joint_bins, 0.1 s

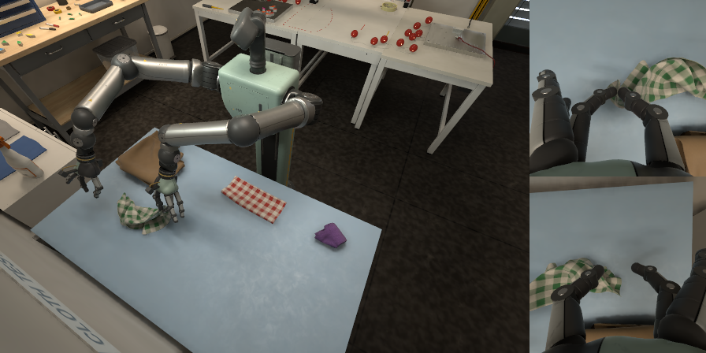R joints 116 46 -126 74 -54 9 -151, 731 -402 962, 44 2 -90, 4 -100 0, 40, tips 0 -29 145, 23 102 129, 0 28 146, -23 102 129. L joints 110 -9 -112 78 -68 -8 -92, 636 -105 943, 53 1 -85, 1 -100 0, 0, tips 0 9 146, 23 -90 139, 0 -8 148, -23 -80 144. Torso joints 670. Base. Camera 867 499 1824, -52 -30 -80, -50 86 0

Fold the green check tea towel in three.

128 127 127 127 127 128 128 80 128 128 128 128 128 128 128 128 128 128 128 128 128 127 128 126 128 129 128 0 128 128 128 128 128 128 128 128 128 128 128 128 128 128 129 128
